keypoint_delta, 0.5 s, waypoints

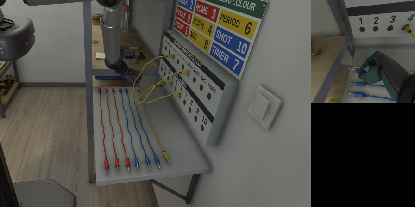R -56 533 1117, -10 77 63, 99 9 5, 2, tips 16 35 124, 16 59 125, 7 45 62, -10 43 56, -22 42 50. Base. Camera 607, 7 51 86, 99 -13 0

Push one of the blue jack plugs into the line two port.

R467464467535477528523483516t502514495i502486495m500500500r500501500l501499500 B500500500
